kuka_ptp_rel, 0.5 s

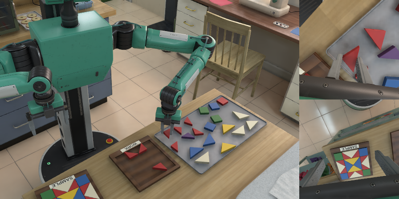R joints 105 56 -86 126 -74 98 -109, 443 -233 1042, 0 0 -100, 0 100 0, 110. L joints 81 58 -96 120 79 -80 22, 483 266 824, 0 0 -100, 64 76 0, 30. Torso joints 573. Base. Camera 1350 -375 1853, -67 41 -62, 50 86 4

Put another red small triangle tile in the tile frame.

R: PTP_REL {A1 0.10, A2 -0.04, A3 0.06, A4 -0.03, A5 0.12, A6 0.08, A7 0.04}
L: PTP_REL {A1 3.68, A2 -11.87, A3 1.44, A4 -8.69, A5 4.53, A6 -2.92, A7 3.34}
L: GRIP(24.0)
SET_torso({t1 -0.9})
